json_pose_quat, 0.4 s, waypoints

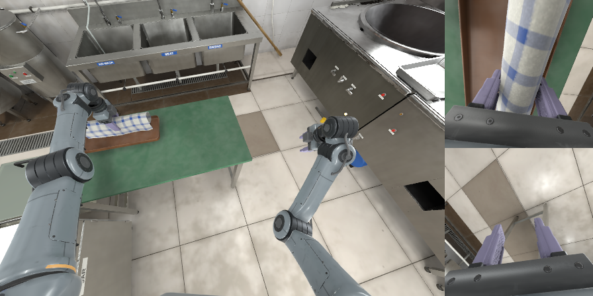R 555 -342 113, 26 -1 -97, -97 2 -26, 50. L 649 564 71, 3 2 -100, 96 26 3, 55. Base. Camera 223 3 691, 45 2 -89, 5 -100 0
{"right": {"position": [0.555, -0.342, 0.113], "rotation": [0.091, -0.693, 0.709, -0.094], "gripper": 0.050}, "left": {"position": [0.649, 0.564, 0.071], "rotation": [0.006, 0.607, 0.794, 0.015], "gripper": 0.055}, "base": [0.000, 0.000, 0.000]}

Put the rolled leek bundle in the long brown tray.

{"left": {"position": [0.645, 0.563, 0.053], "gripper": 0.049}}
